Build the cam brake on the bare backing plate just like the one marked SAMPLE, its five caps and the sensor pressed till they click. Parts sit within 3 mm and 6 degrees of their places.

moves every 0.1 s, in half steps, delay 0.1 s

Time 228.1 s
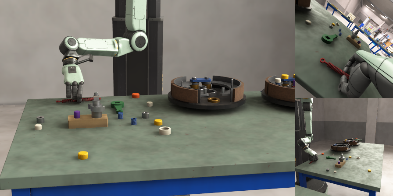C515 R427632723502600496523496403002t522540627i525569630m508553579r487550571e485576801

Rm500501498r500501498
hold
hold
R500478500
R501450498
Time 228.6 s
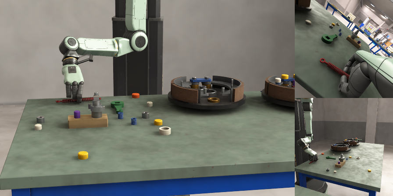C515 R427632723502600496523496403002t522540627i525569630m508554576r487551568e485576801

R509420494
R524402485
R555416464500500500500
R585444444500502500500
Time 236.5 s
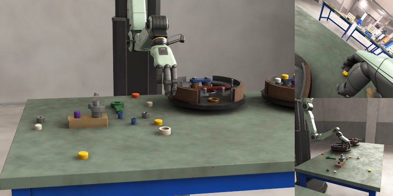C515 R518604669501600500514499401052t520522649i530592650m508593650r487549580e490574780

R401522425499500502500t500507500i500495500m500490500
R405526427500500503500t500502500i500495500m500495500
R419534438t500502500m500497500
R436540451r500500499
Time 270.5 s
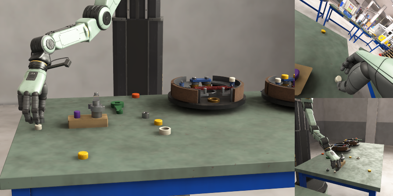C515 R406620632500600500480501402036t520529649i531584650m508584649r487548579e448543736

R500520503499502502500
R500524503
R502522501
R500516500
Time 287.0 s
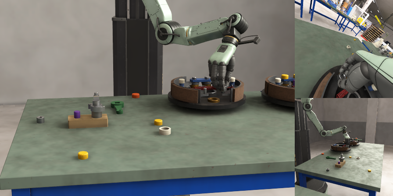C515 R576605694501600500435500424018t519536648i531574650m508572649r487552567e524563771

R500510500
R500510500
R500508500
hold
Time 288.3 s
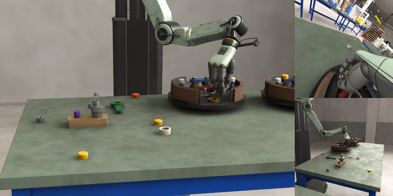C515 R576607694501600500435500424023t519533649i531576650m508575650r487552567e524563771

Rm500507500r500497508
Rt500499500m500503500r500497508
R497494500t500502500r500499506
R490474497r500500504
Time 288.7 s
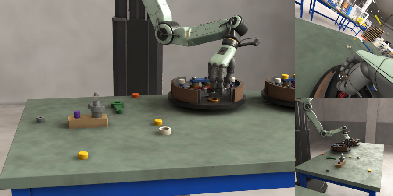C515 R576607694501600500435500424036t520528649i530582650m508583650r487549575e524563771

R473460489500496500500
R437462474502488501500
R402472463502482501500r500500501
R384482457500480500500
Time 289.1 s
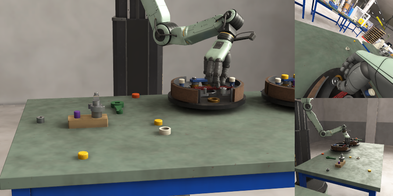C515 R569600691500600500438500421034t520530649i530583650m508582650r487549579e520565771

R377488454500480500500
R377490454499478502500
R378490452499478502500
R378492452499478502500
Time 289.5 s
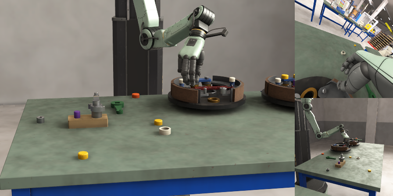C515 R542597682501600501452501412034t520530649i530583650m508582650r487548580e505570774

R377492454497478500500
R377490454497480500500
R377490454499480502500
R378490452499478502500
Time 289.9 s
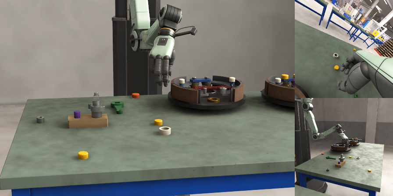C515 R514595672501600501468501405034t520530649i530583650m508582650r487548580e494572776

R378490452499478502500
R377490454499480502500
R377490454499480502500
R377490454499478502500
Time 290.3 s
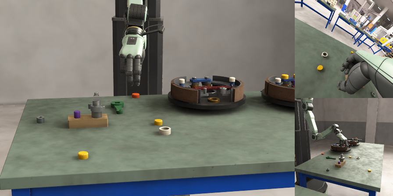C515 R487593662500600501484501401034t520530649i530583650m508582650r487548580e485571770

R378488452497478500500
R378488452497478500500
R378496455499480502500
R386520458500482500500
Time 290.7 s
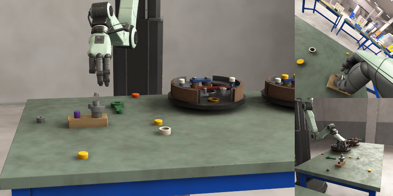C515 R460590651500600500502500400034t520530649i530583650m508582650r487548580e474566758

R404546464500484500500
R441572478499490502500
R477582490498496503500
R498568499
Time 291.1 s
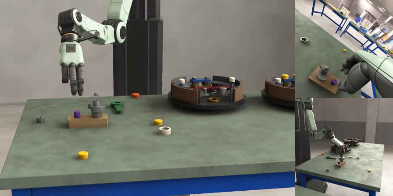C515 R439600644501600501514501401034t520530649i530583650m508582650r487548580e463560750

R503542502499500502500
R503520502
hold
hold
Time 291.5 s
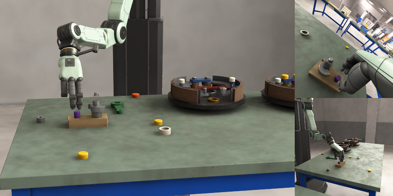C515 R438610644500600501514501401034t520530649i530583650m508582650r487548580e463560751

hold
hold
R501512498
R502526497498500499500
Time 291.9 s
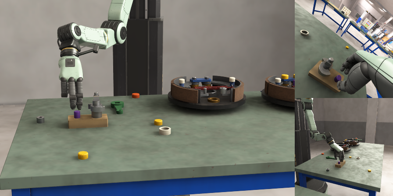C515 R438610644500600500514500401034t520530649i530583650m508582650r487548580e463560752

R503530500
R502528501
R502524501
R501516498
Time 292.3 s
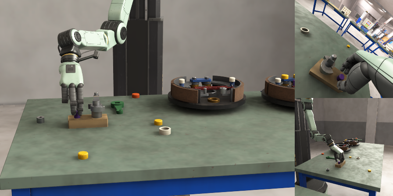C515 R439616644500600500514500401034t520530649i530583650m508582650r487548580e463561752

R500508500
hold
R500500500
hold
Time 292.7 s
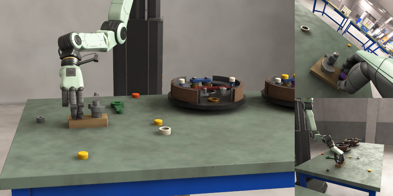C515 R439618644500600500514500401034t520530649i530583650m508582650r487548580e463561752

Rt500502500i501496500m500499500
Rt500506500i501493499m500495500
Ri500493499
Rt500505500i500494500m500495500
Rt500505500i500496500m500495500
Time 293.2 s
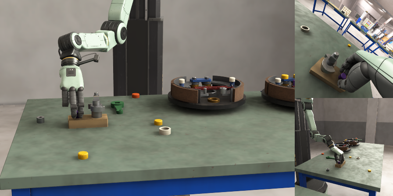C515 R439618644500600500514500401023t520535649i531576650m508578650r487548580e464561752

Rt500505500i500495500m500495500
Rt500505500i500495500m500495500
Rt500500499i500495500m500495500
Rt501512496i499495498m500495498r500500499
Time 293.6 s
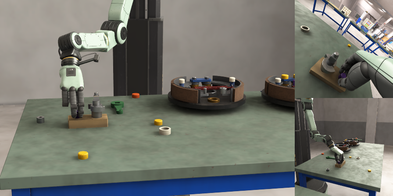C515 R439618644500600500514500401015t520538649i531571650m508573650r487548580e464561752

Rt502525491i498491496m499491495r500500496
Rt504535486i497487494m499487493
R500494500t503532487m499486493r500500496
R500488500i497485494m499485493r500500497
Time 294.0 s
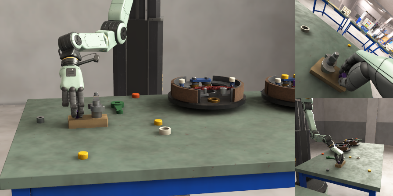C515 R439618644500600500514500401011t520541648i531570650m508572650r487549576e464561752

R500476500r500500497
R500460500r500501497
R500430500
R503402502500498500500t504530488r500501497
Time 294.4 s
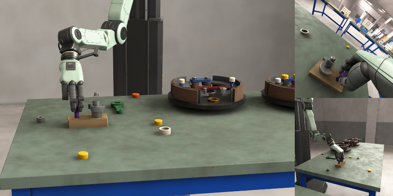C515 R439611644500600500514500401011t519541648i531570650m507572650r487549572e464561752

R516390512500494500500
R536396525503490500500r500501497
R565430547503482500500
R589468565503474500500
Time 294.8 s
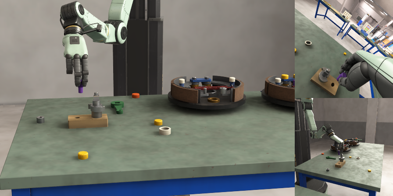C515 R444588647500600499520499402011t520541648i531570650m507572650r487550569e464560751

R601492575501470498500r500501499
R603502576501468498500
R602506578504468498500
R603506576504470498500
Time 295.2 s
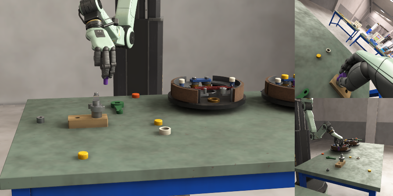C515 R466586663499600499541499409011t520541648i531570650m507572650r486551568e472567761

R603506576501470498500
R603506576501468498500
R605506577504468498500
R603506576504468498500
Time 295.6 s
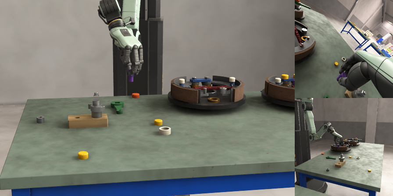C515 R489587680499600499561500420011t520541648i531570650m507572650r486552568e479572773

R603506576501468498500
R602504578501470498500
R602504578501470498500
R603504576502468497500
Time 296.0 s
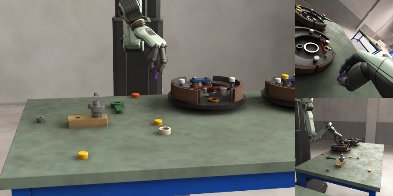C515 R511588696499600499577500436011t520541648i531570650m507572650r486552568e484575784

R603506576502468497500
R602506578501470498500
R602504578501470498500
R602506578502470497500
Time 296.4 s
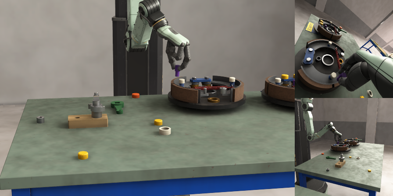C515 R534589712499600499590501456011t520541648i531570650m507572650r486552568e487576792

R603510576502470497500
R598516572501470498500
R575536557501476498500
R550554540502484497500
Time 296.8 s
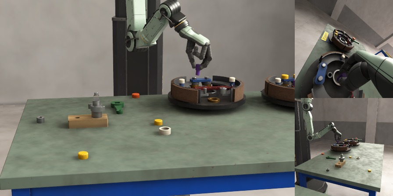C515 R556592728499600499597501476011t520541648i531570650m507572650r486552568e488576795

R526554522502492497500
R507542508
R500524500
R500508500
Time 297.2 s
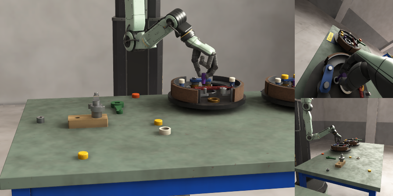C515 R560602732499600500598501481011t520541648i531570650m507572650r486552568e486576799

hold
hold
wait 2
R499502502
R500506503
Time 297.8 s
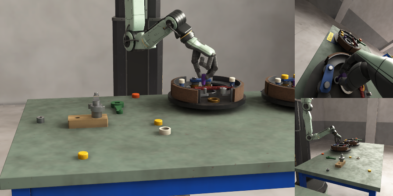C515 R560602732500600500598500481011t520541648i531570650m507572650r486552568e486576799

R500510500
R500512500
R500512500
R500510500498500499500
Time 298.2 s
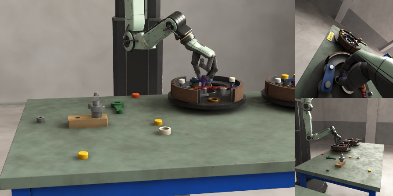C515 R560605732500600500598500481011t520541648i531570650m507572650r486552568e486576800

R500510500t503529489i497484494m500484492
R500510500
R500512500
R500512500
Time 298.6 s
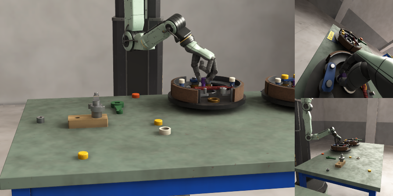C515 R560607732500600500598500481011t519541648i531569650m508572649r486552568e485576801

R500512500
R500510500
R502510501
R503510500
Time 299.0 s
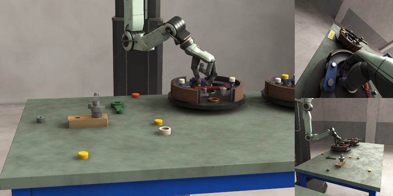C515 R560609732500600500598500481011t519540648i532569649m509572649r486552568e484576802

R501514498t504531488i496486494m499485493
R501518498
R501522498
R502502497500500500500t504532487i498487495m498486494
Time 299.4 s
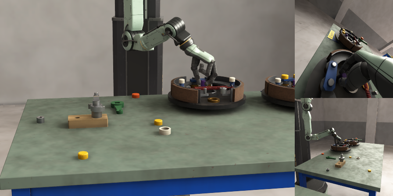C515 R560610732501600499598499481011t519540648i531569649m509572649r486552568e484576802

R501500498
hold
R504500498500500500500
hold
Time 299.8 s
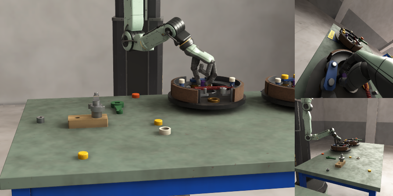C515 R560610732501600499598499481011t519540648i531569649m507571649r486552568e484576802

hold
R503500500t504527490i497489496m500489495
R503500500500500500500t501512496i499495498m500495498
R503498500t500499500i501500500m499500500
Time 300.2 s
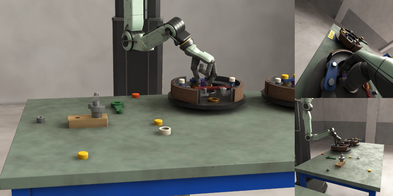C515 R560610732501600500598499481011t519540648i531569649m507571649r486552568e484576802

Ri500501500m500501500
R501498498
Rt500501500i500501500m500501500
Rt500499500i500502500m500503500
Rt500495499i500508500m500507500r500499502
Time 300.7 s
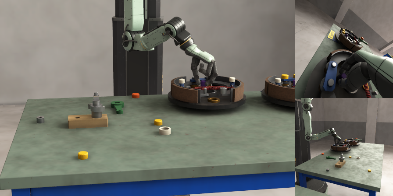C515 R560610732501600500598499481016t519537649i532570650m507573649r486552568e484576802

Rt501495499i499508500m501506500r500499506
Rm501503500r500497508
R500490500t501499500m501501500r500498508
R500468500t500497500i500505500m501504500r500499506
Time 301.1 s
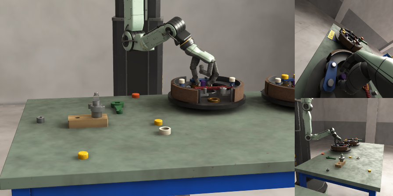C515 R560609732501600500598499481028t519532648i531578649m508579649r487549575e484576802

R496444495502502501500t500493500i500508500m500507500
R489418482502508501500
R477418457500518500500t500496501r500500501
R457456422500532500500
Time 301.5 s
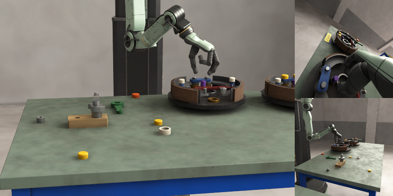C515 R559595729501600499597499477041t519526648i531586650m508586649r487549579e487576798

R442496398502542501500
R435516387502548501500
R435526385500548503500
R436528386499548502500
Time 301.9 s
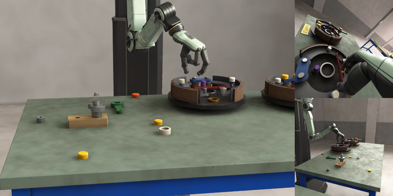C515 R546594707501600501585500447042t519525649i531586650m508586649r487549580e489575791

R438528387499548502500
R436528386499548502500
R433528386496548502500
R433528386496548502500
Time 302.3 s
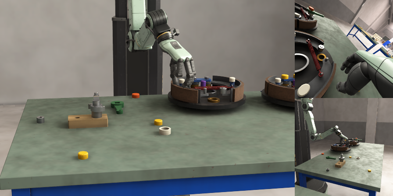C515 R532600682501600502561501421042t519525649i531587650m508586649r487549580e490574781

R435528387498550503500
R436528386498550503500
R443536396497544500500
R455554420497534500500
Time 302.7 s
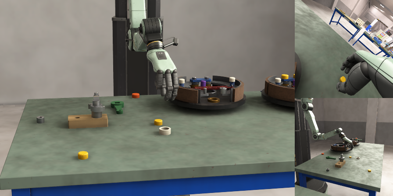C515 R517607658500600502529502404042t519525649i531587650m508586649r487549580e490570768

R469562449496522502500
R484554478496510502500
R496536495496504502500
R499518502
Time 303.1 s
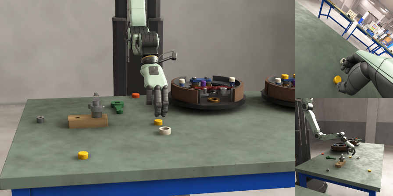C515 R511618648500600501515501401042t519525649i531587650m508586649r487549580e490568761

R500506500
hold
hold
R499510502
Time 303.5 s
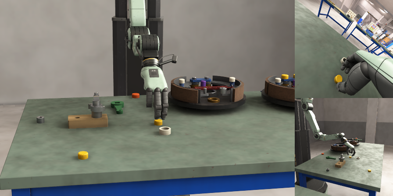C515 R511620648500600500515500401042t519525649i531587650m508586649r487549580e490568762

R499520502
R499524502
R499522502
R500516500498500499500
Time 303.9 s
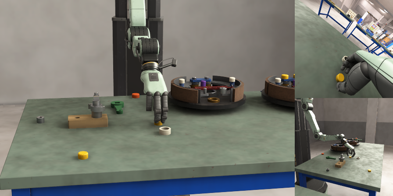C515 R511624648500600500515500401042t519525649i531587650m508586649r487549580e490568762

R500512500
R500508500
hold
hold
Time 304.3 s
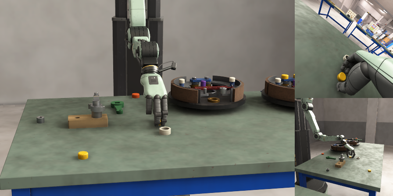C515 R511626648500600500515500401042t519525649i531587650m508586649r487549580e490568763

Rt500504499m500499500
Rt500507499i500496500m500496500
Rt500506500
Rm501496500
Rt500503500i500496500m501496500
Rt500504500m500496500
